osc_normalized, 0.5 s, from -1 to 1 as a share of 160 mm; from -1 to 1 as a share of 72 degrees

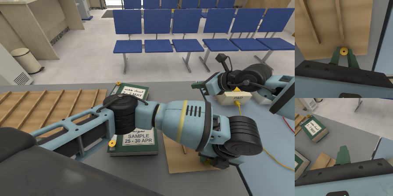R 637 -54 141, 39 63 -67, 86 -52 2, 0. L 378 -146 24, 0 1 -100, 3 -100 -1, 24. Base. Head 18 48. Camera 190 24 507, 64 20 -74, 31 -95 0

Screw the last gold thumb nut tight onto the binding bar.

[0.000, 0.000, 0.000, 0.000, 0.000, 0.000, 1.00, 0.022, 0.059, 0.217, 0.000, 0.000, 0.065, 0.63, 0.000, 0.000, 0.000, 0.000, 0.000]
